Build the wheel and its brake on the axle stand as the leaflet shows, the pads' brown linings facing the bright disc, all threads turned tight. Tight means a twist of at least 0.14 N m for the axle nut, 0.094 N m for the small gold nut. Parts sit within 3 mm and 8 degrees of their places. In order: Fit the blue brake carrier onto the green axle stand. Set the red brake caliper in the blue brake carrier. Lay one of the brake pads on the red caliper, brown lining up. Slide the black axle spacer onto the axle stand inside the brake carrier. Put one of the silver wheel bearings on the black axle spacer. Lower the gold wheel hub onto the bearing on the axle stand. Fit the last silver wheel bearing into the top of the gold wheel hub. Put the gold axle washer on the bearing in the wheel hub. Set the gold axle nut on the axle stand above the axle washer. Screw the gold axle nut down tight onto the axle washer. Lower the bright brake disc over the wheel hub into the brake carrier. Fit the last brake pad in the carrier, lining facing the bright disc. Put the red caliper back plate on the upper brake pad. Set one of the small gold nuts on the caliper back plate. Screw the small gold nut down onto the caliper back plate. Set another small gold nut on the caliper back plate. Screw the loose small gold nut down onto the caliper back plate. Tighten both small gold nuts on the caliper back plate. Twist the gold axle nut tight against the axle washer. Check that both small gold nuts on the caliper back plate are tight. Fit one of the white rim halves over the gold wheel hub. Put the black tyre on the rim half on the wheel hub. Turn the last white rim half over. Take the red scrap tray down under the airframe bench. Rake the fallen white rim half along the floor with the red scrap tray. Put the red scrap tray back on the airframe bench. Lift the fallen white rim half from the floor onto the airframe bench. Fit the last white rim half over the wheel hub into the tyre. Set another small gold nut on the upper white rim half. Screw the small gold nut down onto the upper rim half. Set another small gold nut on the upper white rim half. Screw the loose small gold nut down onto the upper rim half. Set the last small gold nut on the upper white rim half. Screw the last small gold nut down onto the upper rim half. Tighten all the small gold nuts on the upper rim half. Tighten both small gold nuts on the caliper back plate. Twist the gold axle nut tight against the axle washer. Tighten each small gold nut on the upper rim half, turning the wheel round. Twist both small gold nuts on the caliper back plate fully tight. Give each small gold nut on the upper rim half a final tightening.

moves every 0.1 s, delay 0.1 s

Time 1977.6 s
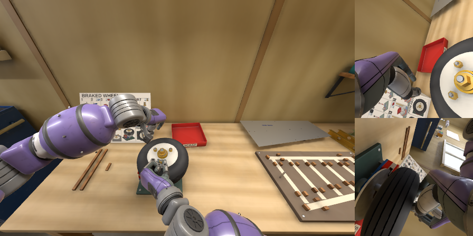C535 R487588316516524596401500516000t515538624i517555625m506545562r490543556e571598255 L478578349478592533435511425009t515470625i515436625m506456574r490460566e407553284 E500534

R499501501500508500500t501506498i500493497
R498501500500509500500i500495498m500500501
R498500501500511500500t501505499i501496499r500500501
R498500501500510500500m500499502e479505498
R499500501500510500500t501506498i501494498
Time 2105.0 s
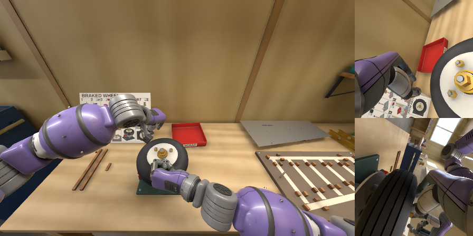C535 R487587317474524593404494474001t515534625i516557626m507543568r490541560e594583261 L478578349478592533435511425009t515470625i515436625m506456574r490460566e407553284 E500534

R499500500500506500500m500500497r500501498
R498500500500509500500m500501498r500501498e487512497
R498500499500510500500m500501498
R498500499500511500500t503523491r500501499
R498499500500510500500
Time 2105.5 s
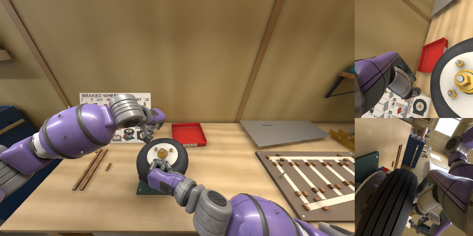C535 R486587317486524596401494487001t515535625i516557626m507544564r490542556e589588259 L478578349478592533435511425009t515470625i515436625m506456574r490460566e407553284 E500534

R499499500500507500500
R500500500500504500500
hold
hold
R500500500500502499500t504524490i504477490m500501499
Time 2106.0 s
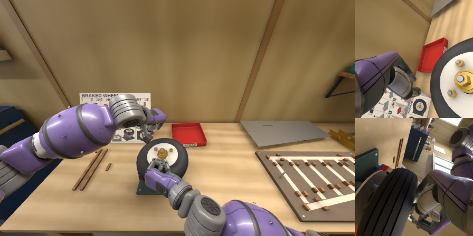C535 R486587317495524597400494496001t515535625i516557626m507545563r490543556e584592257 L478578349478592533435511425009t515470625i515436625m506456574r490460566e407553284 E500534

R499500500500504499500
R499500500500505500500
R499501500500507500500t504525490i503476489
R499501500500508500500
R499500500500508500500
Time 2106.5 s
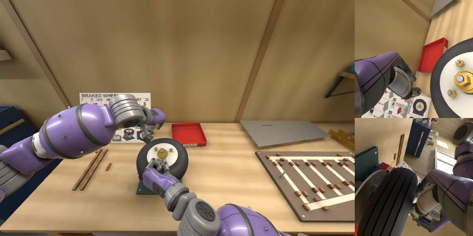C535 R486587317503524597400495504002t515534625i517556626m507546562r490543556e579595256 L478578349478592533435511425009t515470625i515436625m506456574r490460566e407553284 E500534

R499500500500506500500
R500500500500504500500
hold
R500500500500501500500
hold
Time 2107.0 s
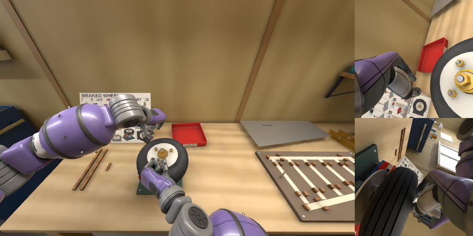C535 R486587317510524596401494511002t515534625i516556626m507546562r490543556e574598254 L478578349478592533435511425009t515470625i515436625m506456574r490460566e407553284 E500534

hold
R500500500500503500500
R500500500500505500500
R499500500500507500500
R499500500500509500500
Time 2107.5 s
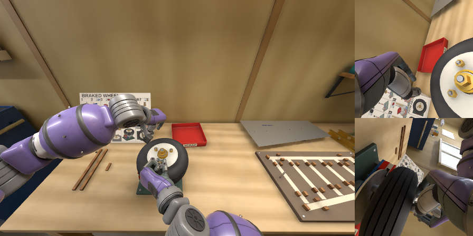C535 R486587317514524596401494516002t515534625i516556626m507546562r490543556e572599253 L478578349478592533435511425009t515470625i515436625m506456574r490460566e407553284 E500534

R499500500500508500500
R499500500500506500500
hold
hold
R500500500500502500500
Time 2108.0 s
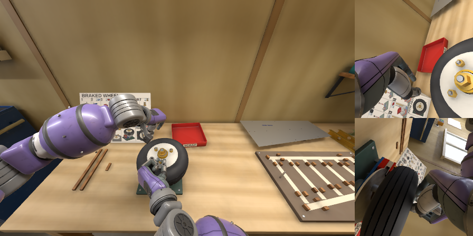C535 R486587317523524594403494525002t515534625i516556626m507546562r490543556e565602251 L478578349478592533435511425009t515470625i515436625m506456574r490460566e407553284 E500534

R500500500500504500500t505525490i504477490
R499500500500507500500
R499500500500508499500
R499500500500507500500
R500500500500505500500
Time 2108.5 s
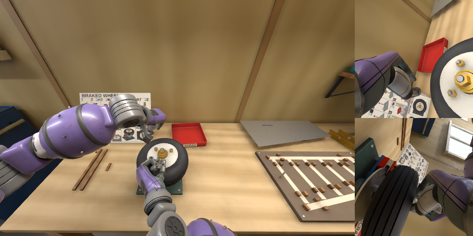C535 R486587317532524592406495534002t515534625i516556626m507545562r490543556e560603250 L478578349478592533435511425009t515470625i515436625m506456574r490460566e407553284 E500534

hold
R501500500500502500500
hold
hold
R500500500500502500500t506526489i505476489
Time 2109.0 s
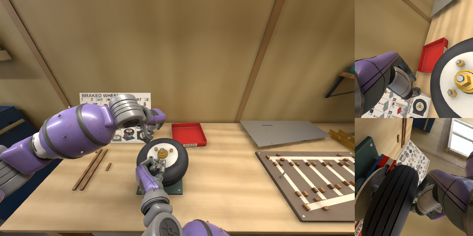C535 R486587317535525590407494537002t515534625i516557626m507545562r490543556e557604249 L478578349478592533435511425009t515470625i515436625m506456574r490460566e407553284 E500534

R500500500500503500500
R500500500500505500500
R500500500500507500500
R500500500500507500500t505527488
R500500500500505500500
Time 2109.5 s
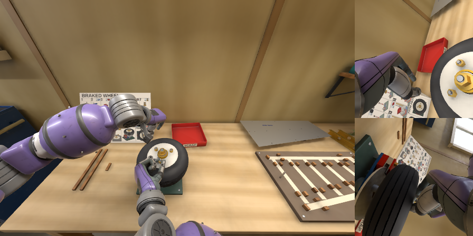C535 R485587317541525588410494544002t515534625i516556626m507545562r490543556e553604248 L478578349478592533435511425009t515470625i515436625m506456574r490460566e407553284 E500534

hold
hold
R501500500500503500500
R500500500500505500500
R500500501500506500500
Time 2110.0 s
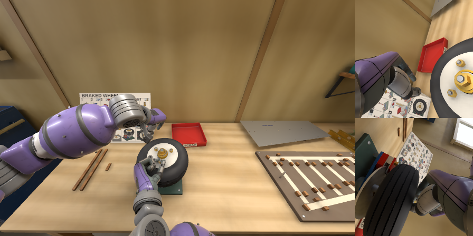C535 R485587317545524586412495548002t515534624i516557626m507545562r490543556e550605248 L478578349478592533435511425009t515470625i515436625m506456574r490460566e407553284 E500534

R500500501500505500500
hold
R501500500
hold
hold
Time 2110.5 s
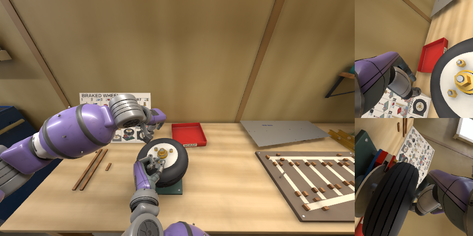C535 R486586318550524583415494553000t516539623i516554625m507545562r490543556e547605247 L478578349478592533435511425009t515470625i515436625m506456574r490460566e407553284 E500534

R498501498t506520491i505478489
R499499499499500500500
R499498499
R498499498
Rt502516493i504480490
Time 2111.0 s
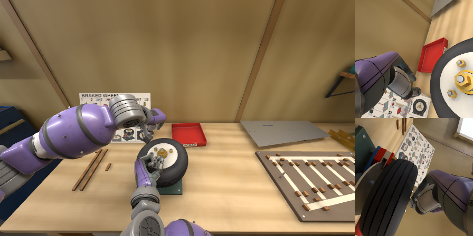C535 R486585318551524583416494553000t515544621i517551624m507545562r490543556e547605248 L478578349478592533435511425009t515470625i515436625m506456574r490460566e407553284 E500534

hold
Rt500497503i499505502m499498512r500497510
Rt501498503
Rt501492502i499506500m500499506r500499506
Rt502487501i499510500m500500502r500500502
Rt502486500i499508500m500500501
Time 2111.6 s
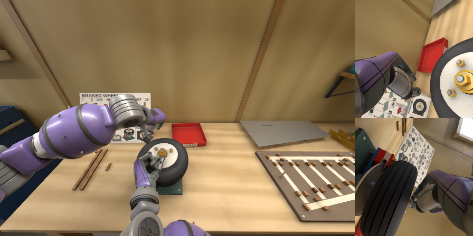C535 R486586318550525583415495553000t514540624i516556626m506543573r490540565e546605248 L478578349478592533435511425009t515470625i515436625m506456574r490460566e407553284 E500534

Rt500493500
Rt500499500i500501500
hold
hold
hold
R495499492e497500500
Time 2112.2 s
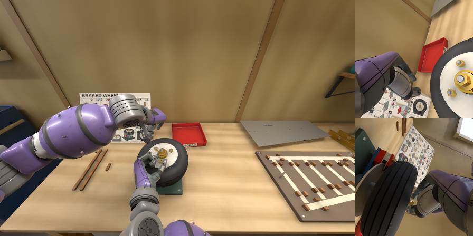C535 R486586318550525583415495553009t515529624i516563625m506543574r490540566e546605248 L478578349478592533435511425009t515470625i515436625m506456574r490460566e407553284 E500534

R491498486500498499500
R489498488499493497500
R489500495498487495500
R491500501497484494500
R493500503497483494500
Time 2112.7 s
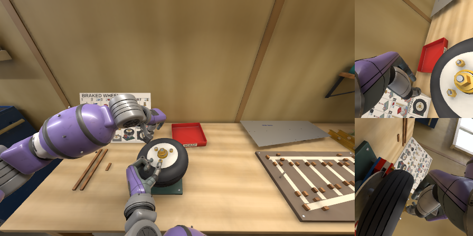C535 R481585314541524588409500542009t515529624i516563625m506543574r490540566e547605248 L478578349478592533435511425009t515470625i515436625m506456574r490460566e407553284 E500534

R493501503497484494500
R493503503498485494500
R495506503499490496500
R498509502499496498500
R500507500
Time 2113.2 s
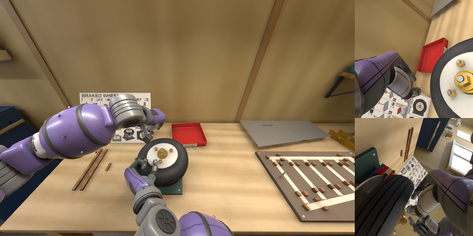C535 R477587315521524595402510519009t515529624i516563625m506543574r490540566e555602254 L478578349478592533435511425009t515470625i515436625m506456574r490460566e407553284 E500534

hold
R501502499500499500500
R502502499500498500500
R503502497500497500500
R505502495499496500500
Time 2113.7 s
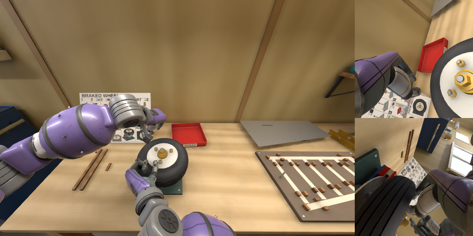C535 R477588315519524595402509517009t515529624i515564626m506543574r490540566e557602254 L478578349478592533435511425009t515470625i515436625m506456574r490460566e407553284 E500534

R508502493499493499500
R510501492500492499500
R513501492500490500500
R515502492500489500500
R517502494500488499500
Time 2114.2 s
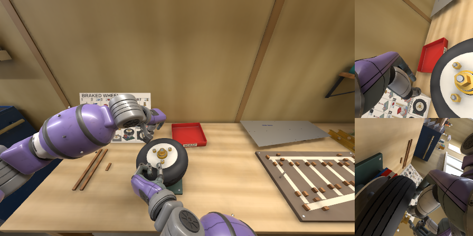C535 R481588312506524597400509503010t515529624i515565626m506543574r490540566e568600254 L478578349478592533435511425009t515470625i515436625m506456574r490460566e407553284 E500534

R520502495500487499500i501497499
R522502496500485499500
R524502498500484500500
R525502501499484500500
R525502504499484499500
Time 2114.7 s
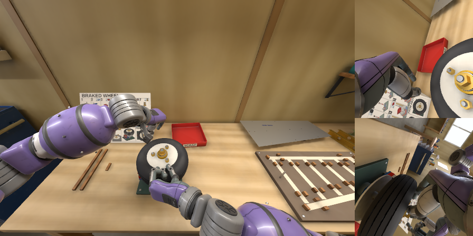C535 R490588310481524595403509478009t515529624i515564625m506543574r490540566e591589255 L478578349478592533435511425009t515470625i515436625m506456574r490460566e407553284 E500534

R524502507500484499500
R523503510500484499500
R522502513500484499500
R521502515499484500500i501497500
R518502517499486500500
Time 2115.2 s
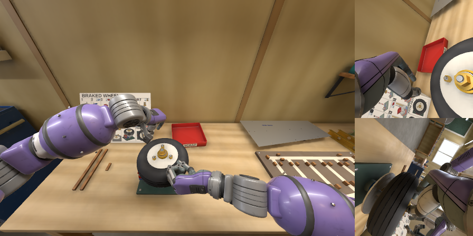C535 R500588313455524586413510451010t515530624i515565625m506543574r490540566e611564259 L478578349478592533435511425009t515470625i515436625m506456574r490460566e407553284 E500534

R516502519500488500500
R514502519501489499500i500497500e497452524
R512502519500489499500e493461521
R508502517500489499500e490472519
R506502516500490499500
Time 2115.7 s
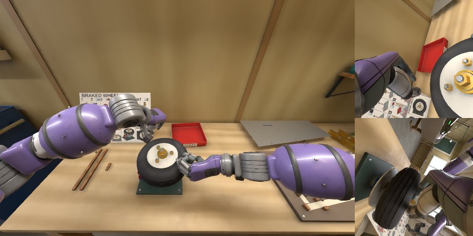C535 R506587321437523574425509434009t515530624i515563626m506543574r490540566e612539270 L478577349477592533435511425009t515470625i515436625m506456574r490460566e407553284 E500534

R504502512500492499500
R504501510500494499500
R502502507500496499500
R501502505500497499500
Ri500499499
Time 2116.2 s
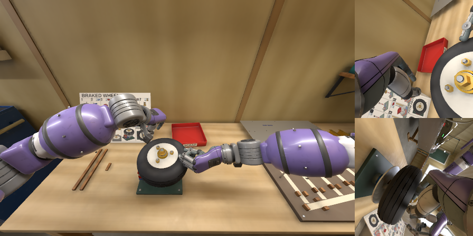C535 R508588326429524566434509425009t515530624i515563626m506543574r490540566e608532276 L478577349478592533435511425009t515470625i515436625m506456574r490460566e407553284 E500534

R500501502
R498497499500502500500
R495492496500504501500
R487493489499509502500i500501500
R479497481498514503500
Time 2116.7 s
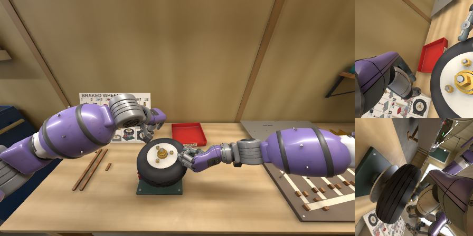C535 R506586325431524568431509428008t515529624i515562625m506543574r490540566e608531276 L478577349478592533435511425009t515470625i515436625m506456574r490460566e407553284 E500534

R477501478498515503500
R480502479498513502500
R482502481498512502500
R481501481498513503500
R481501481498514503500e481566471
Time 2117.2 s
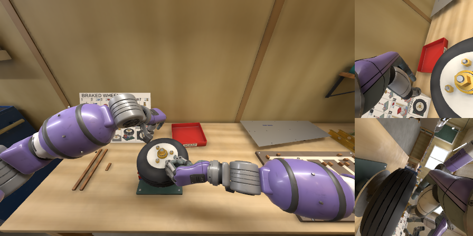C535 R496586315448525582416503446009t515530624i515563625m506543574r490540566e610555267 L478577349478592533435511425009t515470625i515436625m506456574r490460566e407553284 E500534

R487500487499511503500
hold
hold
R500500501500500500500
hold
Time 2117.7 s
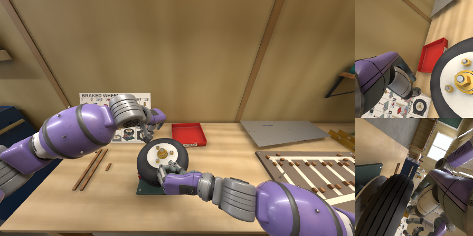C535 R492586311458524587410500456009t515530624i515563625m506543574r490540566e604574258 L478578349478592533435511425009t515470625i515436625m506456574r490460566e407553284 E500534

hold
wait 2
R494501499500508501500
R488501499500515501500
R485501500500520502500
R486500501500520502500
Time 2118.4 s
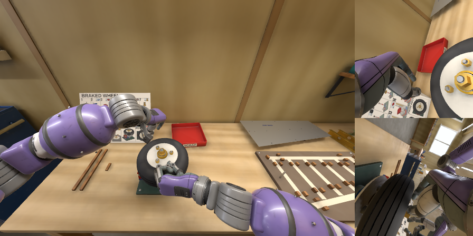C535 R490587312466524591406499466009t515530624i515563625m506543574r490540566e598582255 L478578349478592533435511425009t515470625i515436625m506456574r490460566e407553284 E500534

R486500501499521502500
R486500501500520502500
R487501503500519501500
R489501506500516501500
R494501510500510501500
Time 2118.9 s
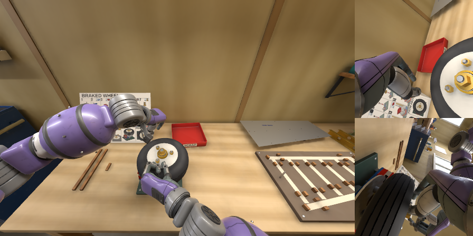C535 R484587313499524597400496500009t515530624i515563625m506543574r490540566e573602243 L478578349478592533435511425009t515470625i515436625m506456574r490460566e407553284 E500534

R499502511
R501501508
hold
hold
hold
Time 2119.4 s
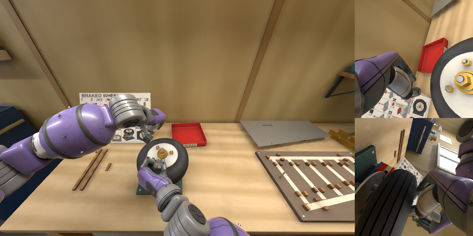C535 R483587317508524597401495509009t515530624i515563625m506543574r490540566e566604243 L478578349478592533435511425009t515470625i515436625m506456574r490460566e407553284 E500534

hold
hold
R499501500
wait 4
R499500501
hold
hold
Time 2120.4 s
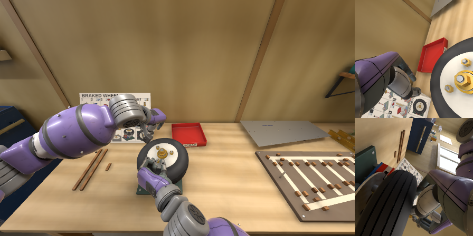C535 R483587317508524597401495509009t515530624i515563625m506543574r490540566e566604243 L478578349478592533435511425009t515470625i515436625m506456574r490460566e407553284 E500534

hold
Rt500505500i500497501
hold
Rt500505500i501495500
Rt500500499i501493500
hold
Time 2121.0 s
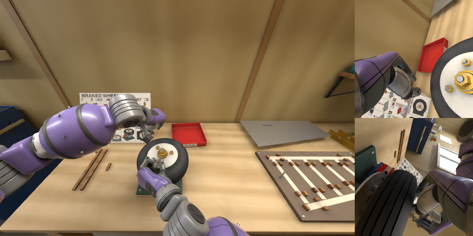C535 R483587317508524597401495509003t515533625i516559626m506543574r490540566e565604243 L478578349478592533435511425009t515470625i515436625m506456574r490460566e407553284 E500534

Rt500504499i500498499
Rt501509498i501495497m500500499r500500499
Rt501513497i501491496m500500497r500500497
hold
Rm500500497r500500497
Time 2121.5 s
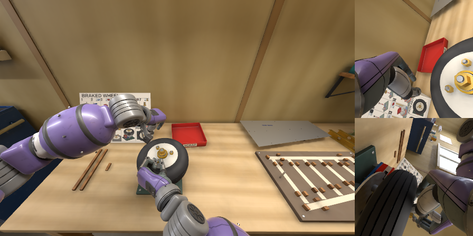C535 R483587317508524597401495509002t515534624i516557625m506544572r490540564e565604243 L478578349478592533435511425009t515470625i515436625m506456574r490460566e407553284 E500534

Rm500500497r500500497
Rm500500497
Rm500500497r500500497
Rt502517495i503485494m500500497
R499500500500502500500t502523492i504479491m500500497r500501498
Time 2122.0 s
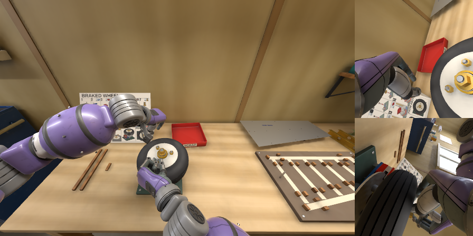C535 R483587317508524597401495509002t515534624i516557625m506544568r490540559e565604243 L478578349478592533435511425009t515470625i515436625m506456574r490460566e407553284 E500534

R499500500500504500500t502523491m500500497r500501498
R498501500500506500500i504478490m500500497e487504496
R498500500500508500500m500501498r500501498
R498500500500510500500m500501498
R498500500500510500500
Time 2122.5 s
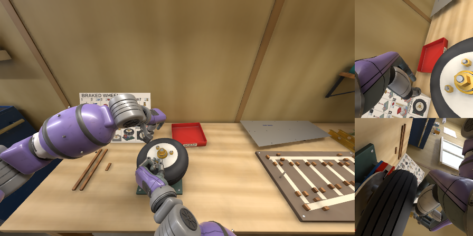C535 R483587317517524595402495519001t515535624i516557625m506545564r490542556e560606241 L478577349477592533435511425009t515470625i515436625m506456574r490460566e407553284 E500534

R498500500500509500500t503523491r500502499
R499500500500508500500
R499500500500506499500
hold
R500500500500501500500
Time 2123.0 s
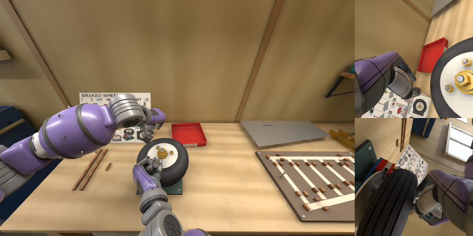C535 R483587317530524592405495532001t514534624i516556625m506545563r490544555e551607237 L478577349478592533435511425009t515470625i515436625m506456574r490460566e407553284 E500534

hold
hold
R499500500500502500500t504524490i504478490
R499500500500503500500
R499500500500505500500
R499501500499507500500
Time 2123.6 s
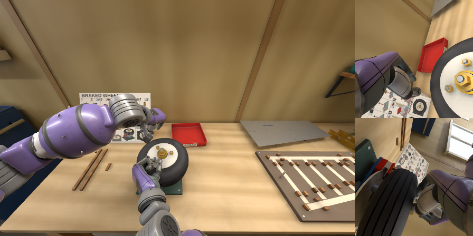C535 R482587317532524592406495534001t515535624i517557625m506545563r490544555e549607236 L478577349478592533435511425009t515470625i515436625m506456574r490460566e407553284 E500534

R498501500499508500500
R498501500500508499500
R499501500500506499500e491499501
R499501500500504500500e497498505
Re500499505
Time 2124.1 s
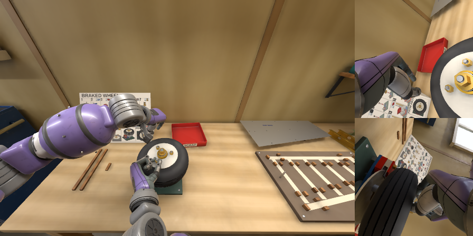C535 R482587317543524587411495545001t515535624i517557625m506545563r490544555e542607234 L478577349478592533435511425009t515470625i515436625m506456574r490460566e407553284 E500534

hold
hold
hold
R500501500500502500500e497499503
R499501500500505500500t505525490e495498506
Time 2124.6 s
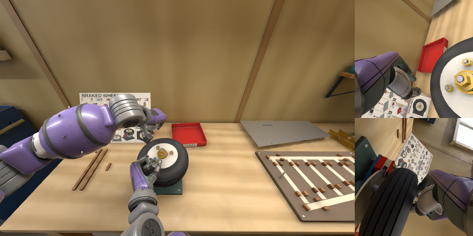C535 R482587317544524586412495547001t515535624i517557625m506545563r490544555e542607236 L478578349478592533435511425009t515470625i515436625m506456574r490460566e407553284 E500534

R499501500499507500500e491497507
R498500501499509500500e488497507
R498501500500508499500
R499501500500506499500e493498507
hold
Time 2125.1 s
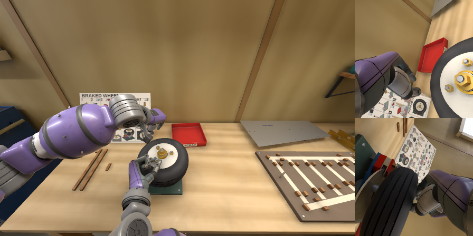C535 R482588318554524581418495557001t515534624i517557625m506545563r490544555e537606239 L478578349478592533435511425009t515470625i515436625m506456574r490460566e407553284 E500534

hold
hold
R499500500500502500500e497499504
R499500500500504500500e496498507
R499501500500505500500e495497509
